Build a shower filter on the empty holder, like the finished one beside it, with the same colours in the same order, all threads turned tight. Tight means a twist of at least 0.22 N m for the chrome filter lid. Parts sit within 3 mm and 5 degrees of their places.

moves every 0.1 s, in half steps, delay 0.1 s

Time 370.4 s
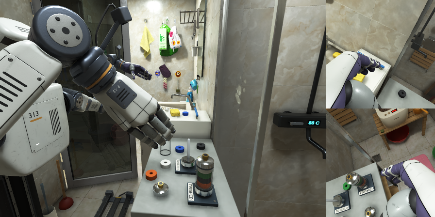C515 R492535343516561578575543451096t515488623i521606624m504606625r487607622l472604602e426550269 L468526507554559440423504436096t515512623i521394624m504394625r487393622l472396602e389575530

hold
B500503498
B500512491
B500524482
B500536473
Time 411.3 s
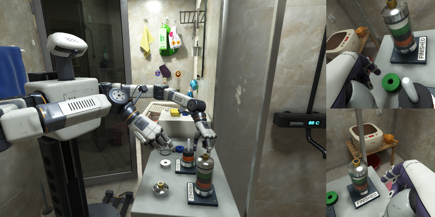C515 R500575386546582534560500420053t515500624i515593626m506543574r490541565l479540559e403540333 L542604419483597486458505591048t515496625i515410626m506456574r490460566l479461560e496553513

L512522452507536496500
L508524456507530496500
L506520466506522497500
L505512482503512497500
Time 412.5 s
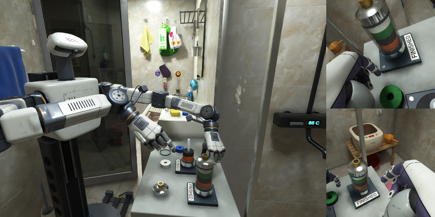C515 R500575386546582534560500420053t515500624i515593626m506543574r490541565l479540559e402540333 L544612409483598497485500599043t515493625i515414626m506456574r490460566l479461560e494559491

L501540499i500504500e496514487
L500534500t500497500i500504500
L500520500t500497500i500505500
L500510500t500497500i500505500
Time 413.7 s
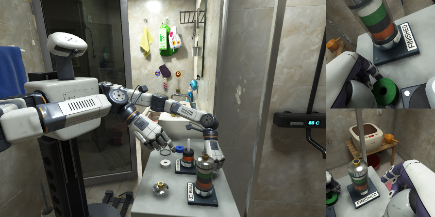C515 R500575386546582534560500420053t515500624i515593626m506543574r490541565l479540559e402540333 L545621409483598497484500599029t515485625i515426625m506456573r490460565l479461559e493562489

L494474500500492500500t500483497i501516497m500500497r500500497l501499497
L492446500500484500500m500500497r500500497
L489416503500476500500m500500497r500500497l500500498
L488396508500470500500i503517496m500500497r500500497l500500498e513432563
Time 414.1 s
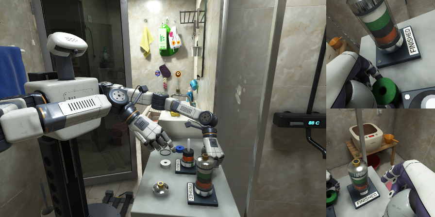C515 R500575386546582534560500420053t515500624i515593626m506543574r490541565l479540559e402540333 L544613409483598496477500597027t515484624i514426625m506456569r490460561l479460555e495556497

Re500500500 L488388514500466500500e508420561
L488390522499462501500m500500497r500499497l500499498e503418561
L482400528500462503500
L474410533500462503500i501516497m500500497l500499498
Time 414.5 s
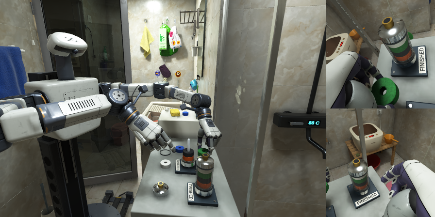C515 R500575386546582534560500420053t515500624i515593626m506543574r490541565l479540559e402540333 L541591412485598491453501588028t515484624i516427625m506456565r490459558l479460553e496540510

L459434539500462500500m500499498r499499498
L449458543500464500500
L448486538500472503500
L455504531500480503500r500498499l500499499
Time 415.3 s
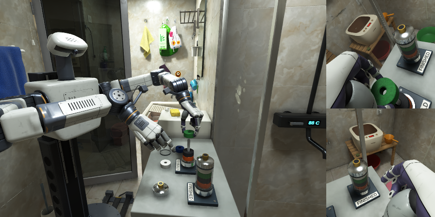C515 R500575386546582534560500420053t515500624i515593626m506543574r490541565l479540559e402540333 L528580423488598486427501569028t515484624i515426625m506455563r490457555l478458551e492529526

R500500500
L500506500
L499518501503500500500
L497530503
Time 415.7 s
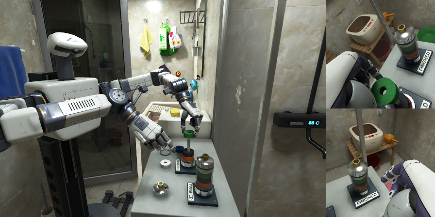C515 R500575386546582534560500420053t515500624i515593626m506543574r490541565l479540559e402540333 L528581423488598487427501569028t515484624i515426625m506455563r490457555l478458551e492529526

L499536501501500499500
L500546500
L500560500
L500562500
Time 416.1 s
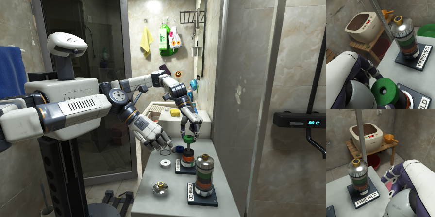C515 R500575386546582534560500420053t515500624i515593626m506543574r490541565l479540559e402540333 L528589423489599488427500569028t515484624i515426625m506455563r490457555l478458551e493533526

L500548500e503514497
L500528500
hold
hold
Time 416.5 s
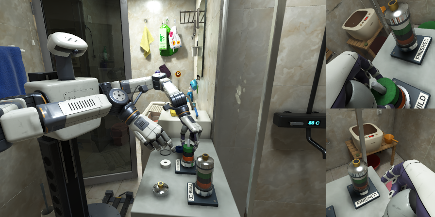C515 R500575386546582534560500420053t515500624i515593626m506543574r490541565l479540559e402540333 L528598424489599488427500569028t515484624i515426625m506455563r490457555l478458551e494536525

hold
R498516516t500504500i500497500 L501500501t501488498i501513497
R495534532500502500500 Lt500496500i500504500
R493552554500504500500t500501500i500501500 L503500503t500501500i500499500
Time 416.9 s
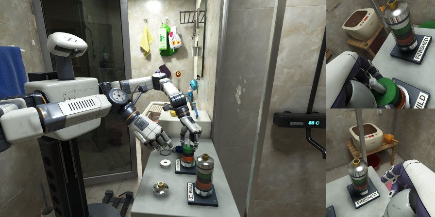C515 R500577388546582534560500420051t515502624i515592626m506543574r490541565l479540559e404541334 L528598424489599488427500569028t515485624i515427625m506455563r490457555l478458551e494536525

R491564566t500505500i500496500m500500499 L504498504t500503500i501497500
R491570572500504500500t500501500i500498500m500500501 L508488514496494501500t500505500i501495500
R491572572500506500500t500505500i500496500m500500499 L512474527491488505500t500516500i500481500m500501505r500502504l500502503
R490572576500506500500t500499500i500501500m500500501 L512456538487480507500t500513500m500501506l500501503
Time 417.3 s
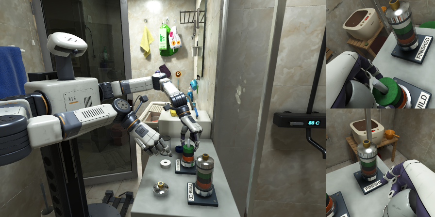C515 R498590401547582532557500418046t515505625i515589626m506543574r490541565l479540559e414548340 L529596425488598486425501567035t515489624i516421626m506455563r490457555l478458551e493535529

R488572575500506500500 L510444546483474508500i499489500m500500506r500502507l501502506
R490570573500506500500 L510438548480472508500m500500506r500500504l501501503
R490568568500506500500 L507440548481472509500m500501505r500500502l501502503
R493556556 L506440547480472511500i500500499m500501504r500500502l501501503e473488556
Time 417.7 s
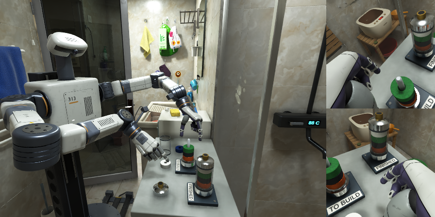C515 R496605417548582531554500416047t515504625i515590626m506543575r490541565l479540559e425558351 L531585434487595471415504552054t515500624i515406626m506456571r490459562l478460556e488534541

R495538538 L506442547480472511500
R497520520 L506438547481472509500t500499500r500500502l500500502
L506434550481472509500r500500502
L506432552481472509500
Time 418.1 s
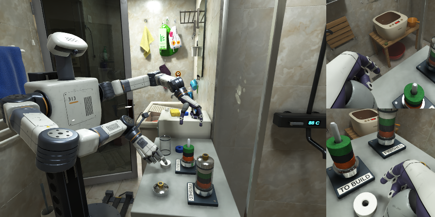C515 R495612424549582530553500415047t515504625i515590626m506543575r490541565l479540559e427562355 L532572443488589456406503533053t515500624i515406625m506457574r490459564l479461559e483533552

L507430554481474509500r500501501
L505440545487480507500
L503456533491488505500
L501478516
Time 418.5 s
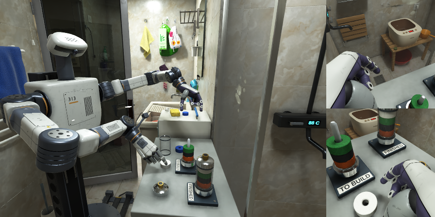C515 R495612424549582530553500415047t515504625i515590626m506543575r490541565l479540559e427562355 L533559453491583444401501517053t515500624i515406625m506457574r490460566l479461559e477533559

L503492506499498501500
hold
hold
hold
R507512504t500504500i500497500
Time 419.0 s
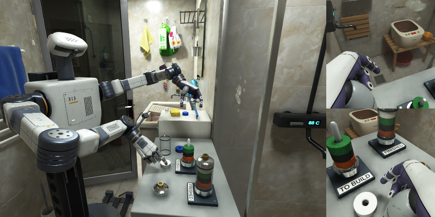C515 R495612424549582530553500415047t515504625i515590626m506543575r490541565l479540559e427562355 L534557454491582443401500515053t515500624i515406625m506457574r490460566l479461559e477533560

R517526509
R521534513t500504500
R521536513t500504500i500497500
R517530512
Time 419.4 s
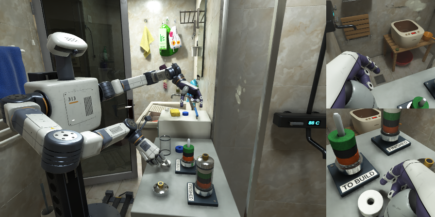C515 R499618426548582530553500415041t515509625i515586626m506543575r490541565l479540559e429565359 L534557454491582443401500515053t515500624i515406625m506457574r490460566l479461559e477533559

R514522509t500503500i500497500
R507512504t500503500i500497500
Rt500503500i500497500
Rt500503500i500497500
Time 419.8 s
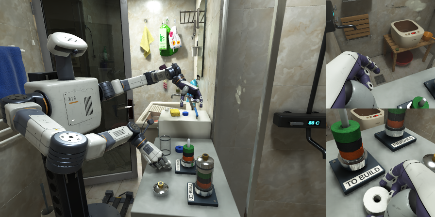C515 R501621427549582530553500415035t515513625i515582626m506543575r490541565l479540559e430567361 L534557454491582443401500515053t515500624i515406625m506457574r490460566l479461559e477533559

R500500500t500503500i500496500
Rt500503500i500496500
Rt500504500i500495500
Rt500504500i500495500
Rt500504500i500494500
Rt500502499i500495499
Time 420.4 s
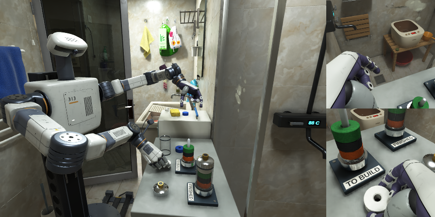C515 R501621427549582530553500415028t515517625i515576626m506543575r490541565l479540559e430567361 L534557454491582443401500515053t515500624i515406625m506457574r490460566l479461559e477533559

Rt501509498i501490498m500500497r500500499l500500499
Rt501515497i502485497r500500497l500500497
Rt501517497i502485497m500500497
Rt501517497i502484497m500500497r500500497
Rm500500497r500500497l501501498
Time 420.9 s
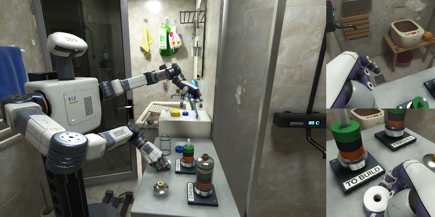C515 R501621427549582530553500415027t515518624i516575625m506544571r490541563l479540556e430567361 L534557454491582443401500515053t515500624i515406625m506457574r490460566l479461559e477533559

Ri501484497m500500497l501501498
Rm500500497r500500497l500501498
R500496500
R501474499m500500497r500501497l500500498
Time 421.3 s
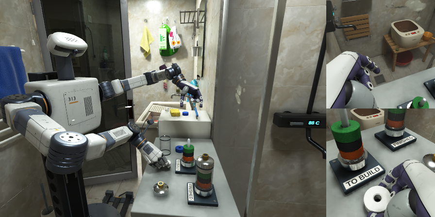C515 R501621427549582530553500415026t515518624i515575625m506544567r490541559l479541554e430567361 L534557454491582443401500515053t515500624i515406625m506457574r490460566l479461559e477533559

R506448497
R517422495m500500497l500501498
R528402495m500501498r499501498
R536394494
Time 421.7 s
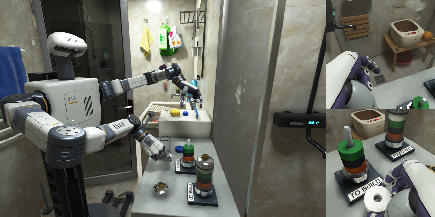C515 R504606426549582530553500415027t515518624i515575625m506544564r490542557l478542552e431558359 L534557454491582443401500515053t515500624i515406625m506457574r490460566l479461559e477533559

R541394494
R545398493
R551404493
R558426491
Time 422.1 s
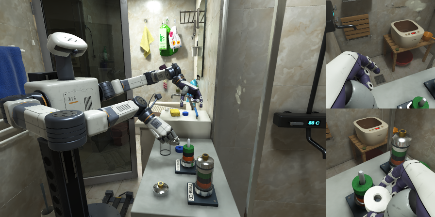C515 R513585425548582530553500415027t515518624i515575625m506545563r490542556l478542551e433546361 L534557454491582443401500515053t515500624i515406625m506457574r490460566l479461559e477533559

R564456492
R561486492
R551506493
R530510496
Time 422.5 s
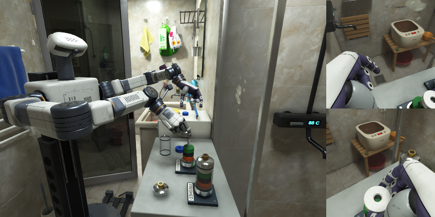C515 R525580423548582530553500415027t515518624i515575625m506545563r490542556l478542551e436544366 L534557454491582443401500515053t515500624i515406625m506457574r490460566l479461559e477533559

hold
R500500500
hold
hold
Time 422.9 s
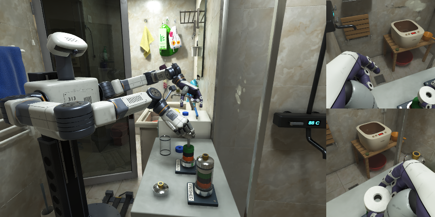C515 R526580423549582530553500415027t515518624i515575625m506545563r490542556l478542551e436544366 L534557454491582443401500515053t515500624i515406625m506457574r490460566l479461559e477533559

R501512501
R501522501
R501528501
R500528500
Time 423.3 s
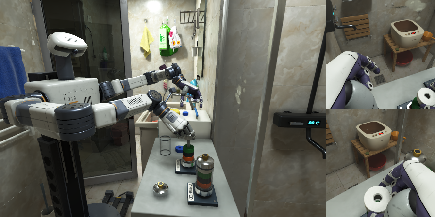C515 R527584423549582530553500415027t515518624i515575625m506545563r490542556l478542551e436546367 L534557454491582443401500515053t515500624i515406625m506457574r490460566l479461559e477533559

R500536500
R500542500
R500538500
R500526500
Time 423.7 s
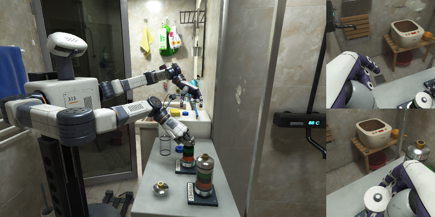C515 R527591423549582530553500415027t515518624i515575625m506545563r490542556l478542551e436550367 L534557454491582443401500515053t515500624i515406625m506457574r490460566l479461559e477533559

R499514499
hold
R500500500
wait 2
R499500499t501508499i501492499
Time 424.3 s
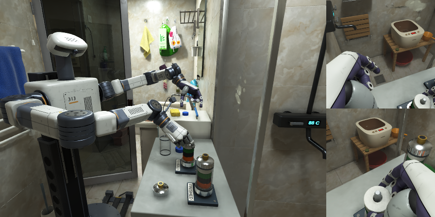C515 R527593423549582530553500415027t515518624i515575625m506545563r490542556l478542551e436551367 L534557454491582443401500515053t515500624i515406625m506457574r490460566l479461559e477533559

Rt500501500i500499500
R497500497t500498500i500502500
R494500497t500496500i500504500
R478496494t500490500i500511500m500499503r500499502l500499501
R459492492500498500500t500481500i500519500m500500506r501497503l500500503
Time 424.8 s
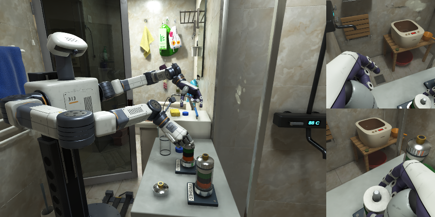C515 R526593422549582530553500415032t515514624i515578626m506545563r490542556l478542551e435551365 L534557454491582443401500515053t515500624i515406625m506457574r490460566l479461559e477533559

R438494499500494500500t500485500i500515500m500499507r500499506l500499504
R425498514500492500500t500492500m500500506r500500504
R426502538500492500500m500500505r500500503l501497504
R434502561501490501500r500500502l501498503 L500500500
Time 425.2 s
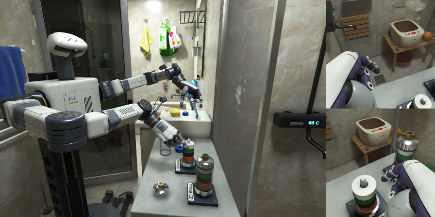C515 R512592424548582532556499417056t515498624i515595626m506544571r490540561l478541555e432550359 L534557454491582443401500515053t515500624i515406625m506457574r490460566l479461559e477533559

R443506579501490501500m500500502r500500502l501499503
R453506587500492500500r500500502
R461506587499494501500r500500502
R465504585499494501500r500500502l500500501
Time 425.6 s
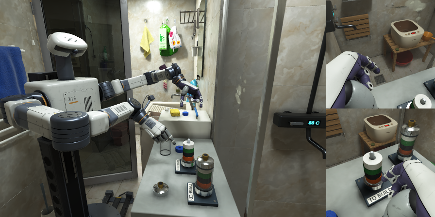C515 R501593440546582535561500421056t515498624i515595626m506544574r490540564l479539559e436551367 L534557454491582443401500515053t515500624i515406625m506457574r490460566l479461559e477533559

R472504569
R480502549
R490500524500498500500
R497500508
